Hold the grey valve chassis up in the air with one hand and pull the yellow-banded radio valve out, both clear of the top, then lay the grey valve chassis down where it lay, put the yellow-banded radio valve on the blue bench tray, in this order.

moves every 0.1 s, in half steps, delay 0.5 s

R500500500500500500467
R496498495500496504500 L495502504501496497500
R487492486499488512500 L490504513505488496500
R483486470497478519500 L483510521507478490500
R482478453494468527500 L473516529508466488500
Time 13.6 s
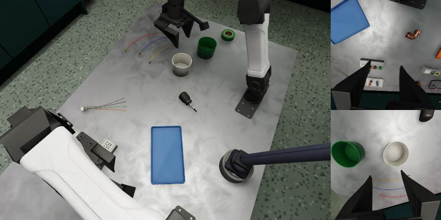C561 R519648410501600498444499417075 L464635273501600501444501417075

R481466436493458534500 L464520533511454486500
R478454425491452539500 L460524537513448485500
R478448420490448542500 L460524539513444485500
R479452417489446540500 L461524541512442484500
R480456415486444539500 L464524542514440481500
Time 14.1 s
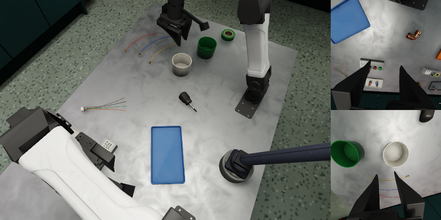C561 R518648408498600497448496415042 L463636274504600501448503415075

R482460414486444539500 L465522539513440479500
R482460414486444539500 L467522539513438479500
R483458416486444539500 L467522539512440477500
R485456415486444539500 L470524537509440476500
R485456415486444539500 L478530534508440473500
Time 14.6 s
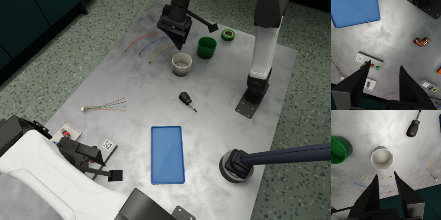C561 R516641396482598489473485405042 L458641277513599507475510404075

R488458413486444539500 L479532533508440473500
R490458413486442539500 L477532532508438473500
R489458411486442539500 L477534532507438471500
R488456412486442539500 L477534532507438471500
R487454410485444540500 L475534533507438471500
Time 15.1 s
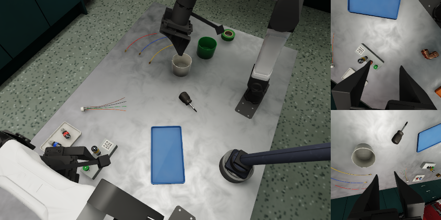C561 R514635382470592476505476403042 L455645281523596515508514401075

R486452412485444541500 L475532533507438471500
R486444412486444543500 L473532534509438470500
R484436413487444545500 L471532534509438470500
R484432413488444547500 L471532534510438472500
R484432413486444548500 L471530533510438472500
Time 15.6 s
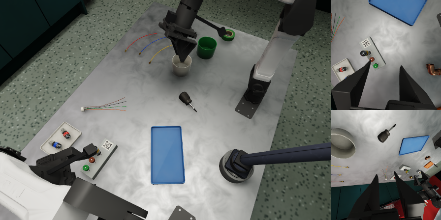C561 R512629369464584460537474411042 L451650285529592526540513409075

R485430415486446548500 L469528533508438473500
R486434419487448545500 L468528531508438473500
R488442429487454541500 L469526529507446475500
R489454444490464533500 L474522525506454480500
R489462461492474526500 L479516518506466484500
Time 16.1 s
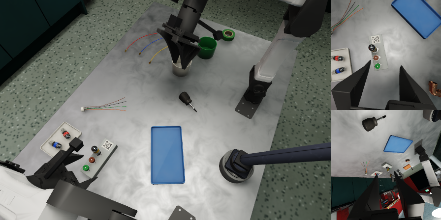C561 R511622355464574444565477428042 L447654288531587539568508427075

R491470474 L484512514
hold
hold
L498510505
L507524510503496492500
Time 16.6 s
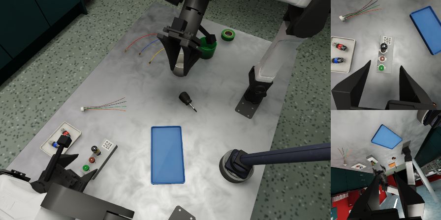C561 R510617345467565432583484446042 L443657292528583548585502447075

L516542517505498491500
L526568524507498490500
L532588528506496489500
L529592527507498490500
L517582523
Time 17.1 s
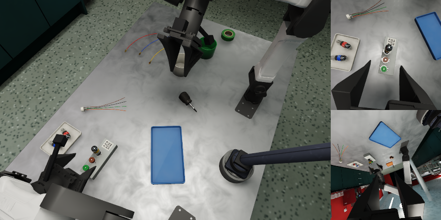C561 R510616344468564430584486448042 L442657293527582551587502451075

L504562518
L495542513
L494526511
hold
L500520509502498499460
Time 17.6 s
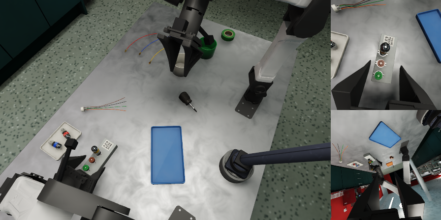C561 R510616344468564430584486448042 L448670295532580551587496451075

L501520508502498499460
L504520505501498497460
L508518503500498496490
L508518503499498494490
L508518503499498494490
